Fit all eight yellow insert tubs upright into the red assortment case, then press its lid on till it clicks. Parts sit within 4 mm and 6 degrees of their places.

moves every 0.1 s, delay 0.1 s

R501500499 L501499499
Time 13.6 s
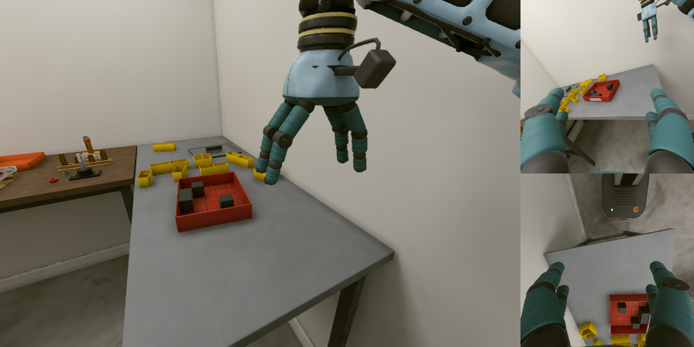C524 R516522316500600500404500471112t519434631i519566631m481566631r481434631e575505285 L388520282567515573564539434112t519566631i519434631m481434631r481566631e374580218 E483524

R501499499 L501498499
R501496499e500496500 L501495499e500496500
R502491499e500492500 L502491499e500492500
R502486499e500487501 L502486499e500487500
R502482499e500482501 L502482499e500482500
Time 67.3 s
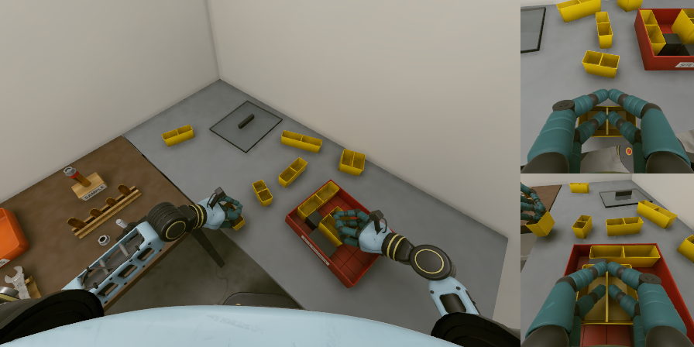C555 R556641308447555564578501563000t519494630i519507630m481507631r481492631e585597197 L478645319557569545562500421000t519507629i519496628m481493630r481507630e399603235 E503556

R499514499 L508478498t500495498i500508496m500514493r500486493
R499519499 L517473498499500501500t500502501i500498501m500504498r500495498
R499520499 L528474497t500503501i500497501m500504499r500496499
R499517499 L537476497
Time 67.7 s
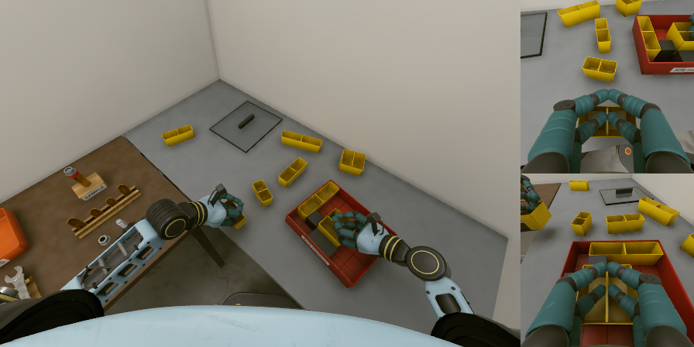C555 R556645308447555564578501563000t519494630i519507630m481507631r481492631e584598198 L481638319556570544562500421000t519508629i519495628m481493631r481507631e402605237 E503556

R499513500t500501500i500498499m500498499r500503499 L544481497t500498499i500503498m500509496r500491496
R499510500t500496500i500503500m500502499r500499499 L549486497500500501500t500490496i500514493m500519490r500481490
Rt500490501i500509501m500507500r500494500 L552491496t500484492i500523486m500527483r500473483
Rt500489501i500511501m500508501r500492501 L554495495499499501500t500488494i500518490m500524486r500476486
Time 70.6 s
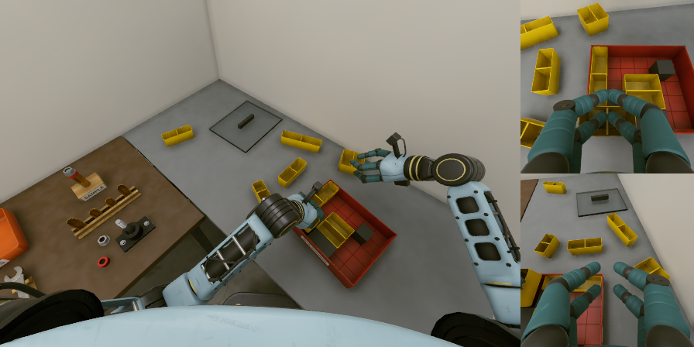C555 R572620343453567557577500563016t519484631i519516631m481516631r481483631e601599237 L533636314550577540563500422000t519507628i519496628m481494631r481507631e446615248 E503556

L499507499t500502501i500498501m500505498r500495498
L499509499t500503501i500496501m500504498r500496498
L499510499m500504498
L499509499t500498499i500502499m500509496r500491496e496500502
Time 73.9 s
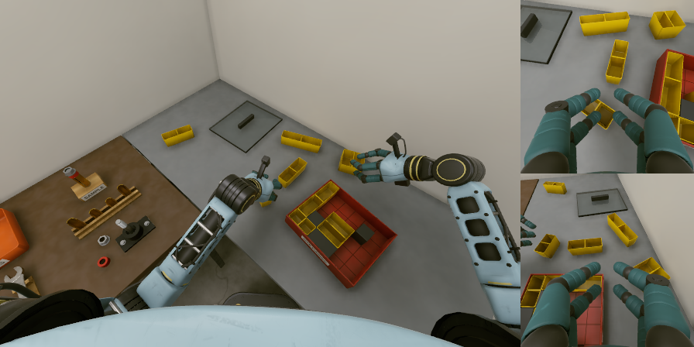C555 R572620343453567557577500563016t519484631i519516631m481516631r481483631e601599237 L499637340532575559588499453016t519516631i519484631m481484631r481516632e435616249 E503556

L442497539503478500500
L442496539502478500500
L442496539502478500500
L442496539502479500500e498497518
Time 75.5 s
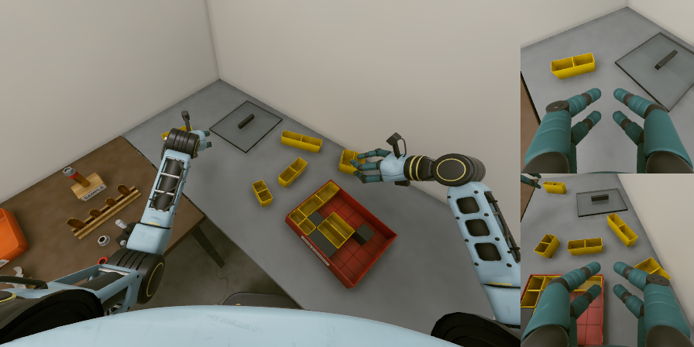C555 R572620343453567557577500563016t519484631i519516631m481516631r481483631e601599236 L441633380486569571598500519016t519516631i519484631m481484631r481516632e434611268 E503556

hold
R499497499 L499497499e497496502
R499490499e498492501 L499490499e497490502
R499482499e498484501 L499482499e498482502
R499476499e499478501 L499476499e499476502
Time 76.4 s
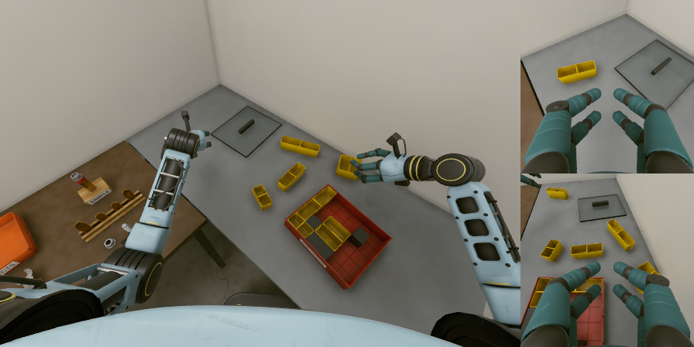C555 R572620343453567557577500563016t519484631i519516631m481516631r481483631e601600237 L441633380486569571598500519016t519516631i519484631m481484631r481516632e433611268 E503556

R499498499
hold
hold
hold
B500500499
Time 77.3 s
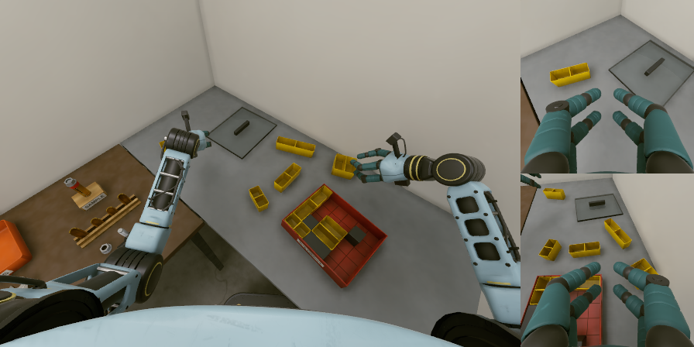C555 R572620343453567557577500563016t519484631i519516631m481516631r481483631e602600237 L441633381486569571598500519016t519516631i519484631m481484631r481516632e434611269 E503556

B516498441
B519497433
B520496427
B520496425
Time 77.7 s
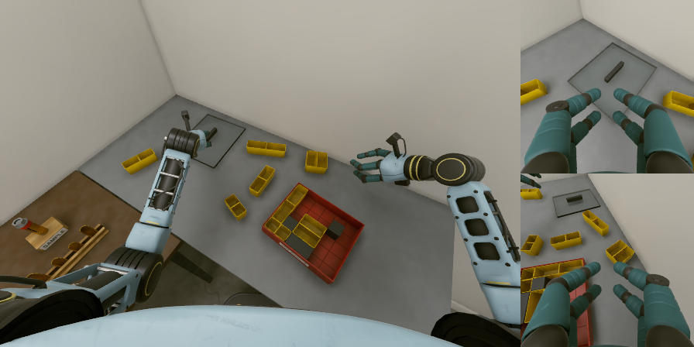C555 R572620343453567557577500563016t519484631i519516631m481516631r481483631e601599236 L441633380486569571598500519016t519516631i519484631m481484631r481516632e433611268 E503556

B520496426
B519496429
B517497435
B515498445
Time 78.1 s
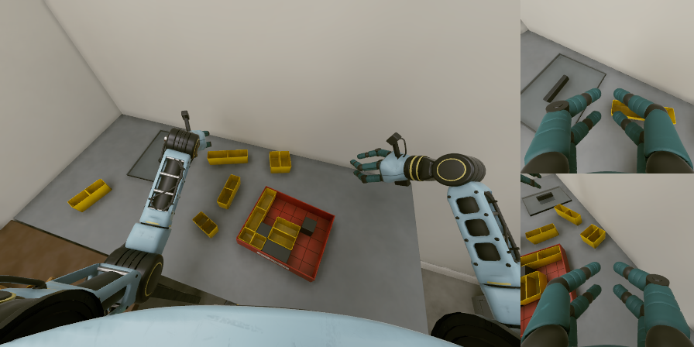C556 R572620343453567557577500563016t519484631i519516631m481516631r481483631e601599236 L441633380486570571598500519016t519516631i519484631m481484631r481516632e433611268 E503556

B512498456
R498499498 B509498469
B504499483
hold
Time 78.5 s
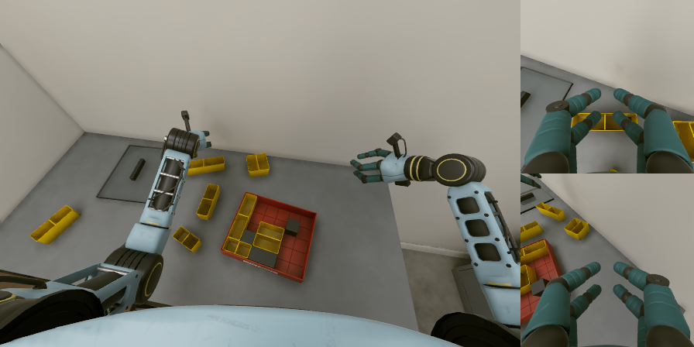C556 R572620342453567557577500563016t519484631i519516631m481516631r481483631e601599235 L441633380486570571598500519016t519516631i519484631m481484631r481516632e433611267 E503556

hold
hold
hold
hold
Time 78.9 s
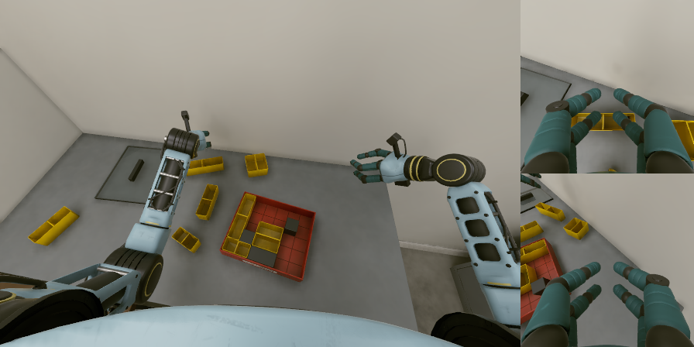C555 R572620343453567557577500563016t519484631i519516631m481516631r481483631e601599237 L441633381486569571598500519016t519516631i519484631m481484631r481516632e433611268 E503556

hold
hold
hold
hold
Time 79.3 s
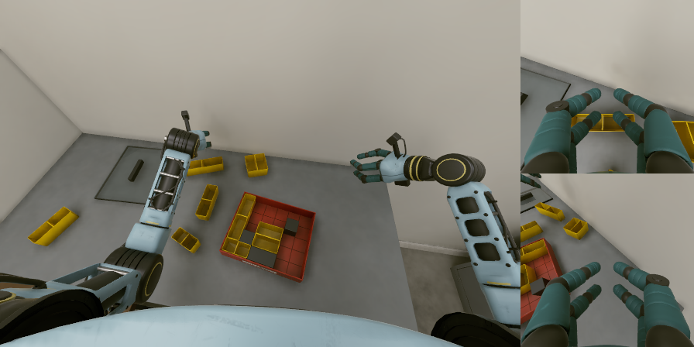C555 R572620343453567557577500563016t519484631i519516631m481516631r481483631e601599236 L441633380486569571598500519016t519516631i519484631m481484631r481516632e433611268 E503556

hold
hold
B500500501
B503501508
B507501518
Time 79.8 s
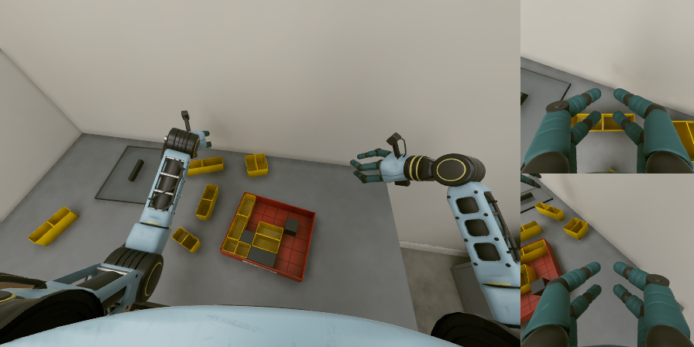C555 R572620343453567557577500563016t519484631i519516631m481516631r481483631e601599237 L441633380486569571598500519016t519516631i519484631m481484631r481516632e433611268 E503556

B508501521
B505501513
hold
hold
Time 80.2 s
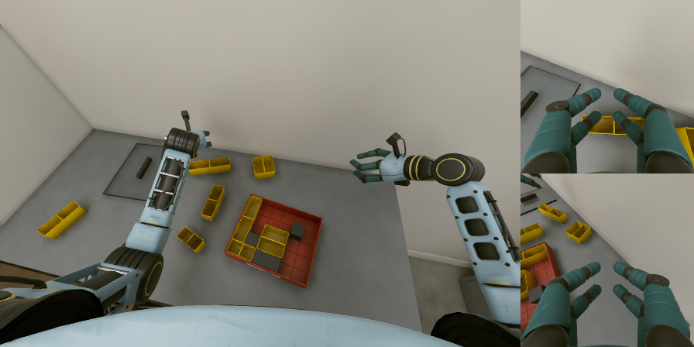C556 R572620343453567557577500563016t519484631i519516631m481516631r481483631e601599235 L441633380486570570598500519016t519516631i519484631m481484631r481516632e433611267 E503556

hold
hold
hold
hold
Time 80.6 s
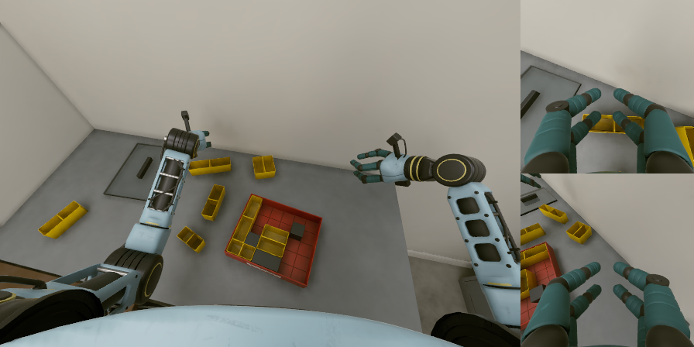C555 R572620343453567557577500563016t519484631i519516631m481516631r481483631e601599237 L441633381486569571598500519016t519516631i519484631m481484631r481516632e433611269 E503556

hold
hold
hold
hold
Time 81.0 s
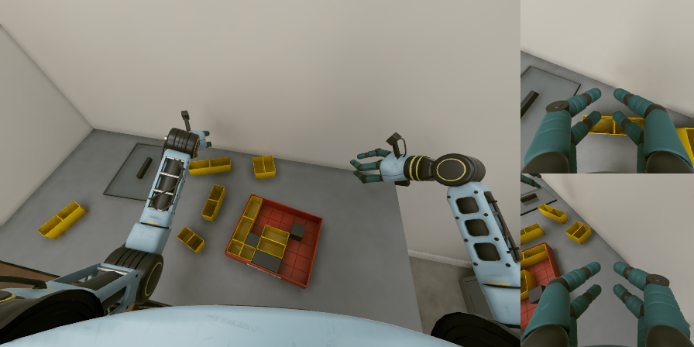C555 R572620343453567557577500563016t519484631i519516631m481516631r481483631e601599236 L441633380486569571598500519016t519516631i519484631m481484631r481516632e433611268 E503556

hold
hold
Re506495500
Re515486499
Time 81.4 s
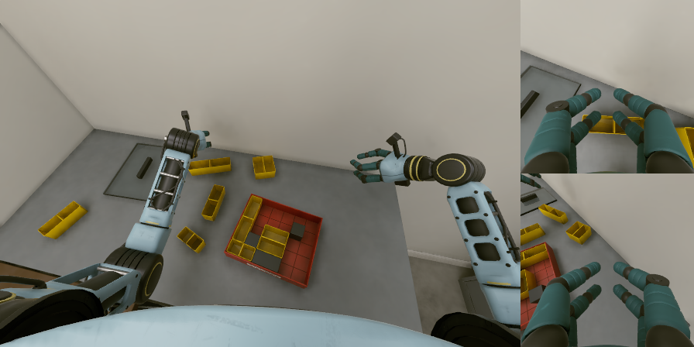C555 R572620343453567557577500563016t519484631i519516631m481516631r481483631e601599236 L441633380486569571598500519016t519516631i519484631m481484631r481516632e433611268 E503556

Re524476499
Re528470500
R494500501500501500500e522475503 L502504499
R485501506501502500500e509489508 L507513499500501500500
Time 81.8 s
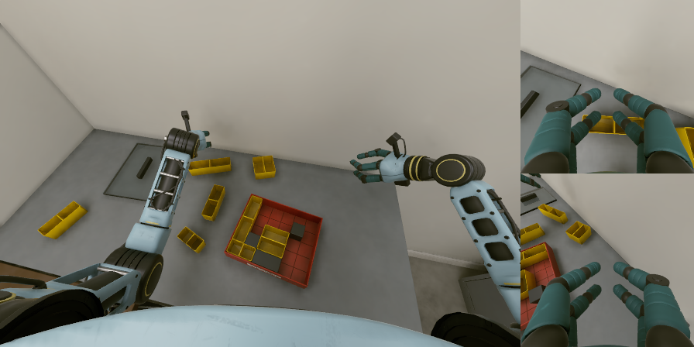C555 R572620343453567557578500563016t519484631i519516631m481516631r481483631e609591236 L441633380486569571598500519016t519516631i519484631m481484631r481516632e433611268 E503556

R471503512501505501500 L510524499500502500500
R458505518501507501500 L511533499500503500500
R447508523502510501500 L509535499500503500500
R441510526503512501500 L507531499
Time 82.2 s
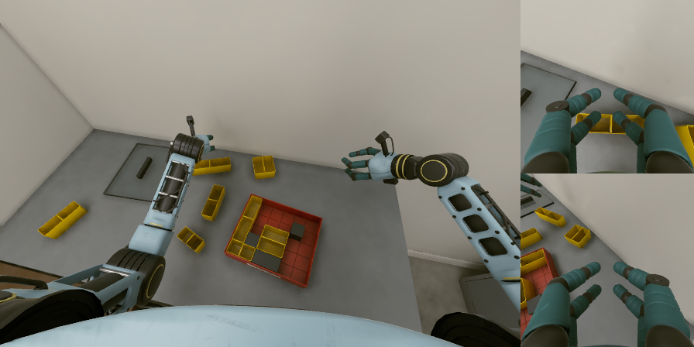C555 R563622348456567560581500559016t519484631i519516631m481516631r481483631e605595242 L444641381488569571599500517016t519516631i519484631m481484631r481516632e434611267 E503556

R439512527503513502500r500501500 L504523499500502500500
R438515527504514502500
R438517527504514502500
R438520526504515501500 L500501498
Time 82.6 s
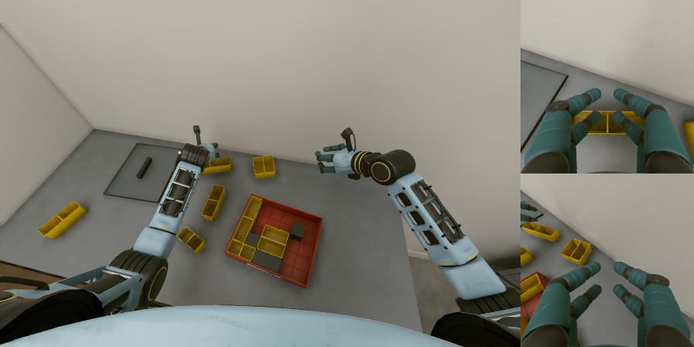C555 R544626357464564568589500546016t519484631i519516631m481516631r481484631e590605250 L446648380489570571599500515016t519516631i519484631m481484631r481516632e435612266 E503556

R439522526504515501500
R439525525503515501500
R441527525503514501500
R442529524503513501500
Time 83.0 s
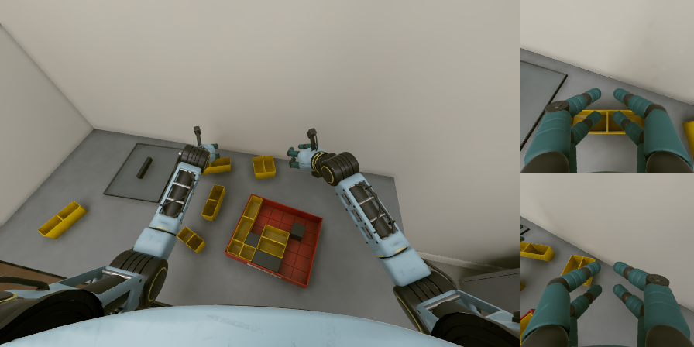C555 R525634366475561575595500531016t519484631i519516631m481516631r481484631e568612256 L446648380489570571599500515016t519516631i519484631m481484631r481516632e436612266 E503556

R446529522503512500500e437497517
R451528518503511500500e446492518
R459524515503508500500e458489519
R468520511502506500500e469488518
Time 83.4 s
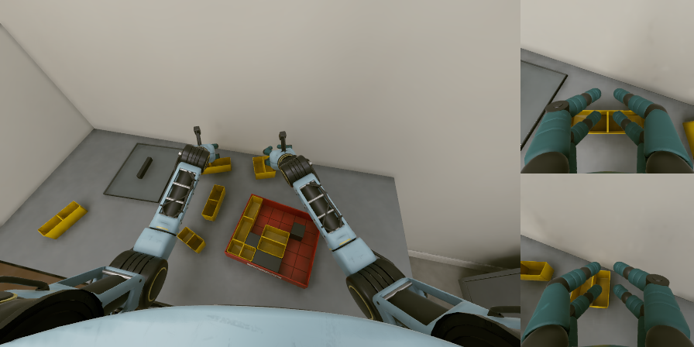C555 R509643374485558580598500518016t519484631i519516631m481516631r481484631e550610262 L447648380489570571599500515016t519516631i519484631m481484631r481516632e436612266 E503556

R478514507501504500500e481490515
hold
hold
hold
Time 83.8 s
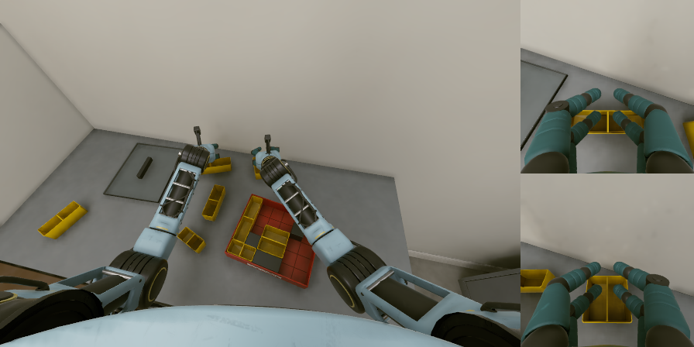C555 R502648377489557581599500514016t519484631i519516631m481516631r481484631e545608266 L447648380489570571599500515016t519516631i519484631m481484631r481516632e436612266 E503556

hold
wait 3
R502500499 L501499499
hold
hold
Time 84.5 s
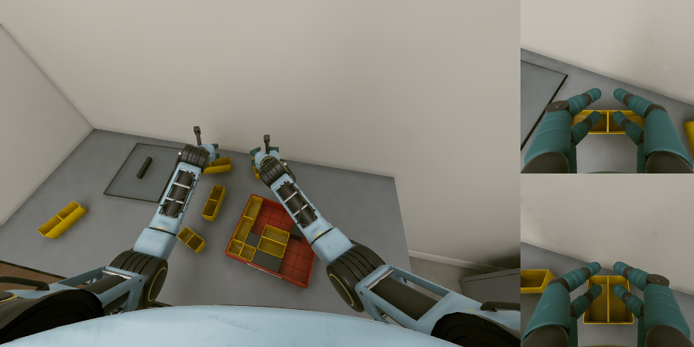C555 R502648377489557581599500514016t519484631i519516631m481516631r481484631e545608266 L447648380489570571599500515016t519516631i519484631m481484631r481516632e436612266 E503556

hold
L501499499
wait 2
R500506499
R500514498
R500521498e499497505
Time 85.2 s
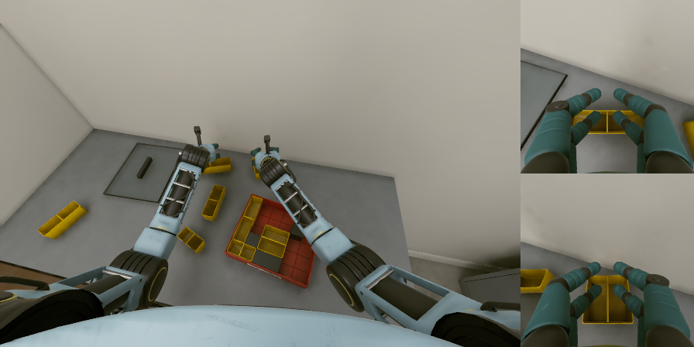C555 R502650377489557581599500514016t519484631i519516631m481516631r481484631e545608266 L447648380489570571599500515016t519516631i519484631m481484631r481516632e436612266 E503556

R501524498t500505500i500495500m500494500r500506500e502496508
R501522498e502495509
R501518499m500494500r500506500
R501512499t500505500i500495500m500494500r500506500
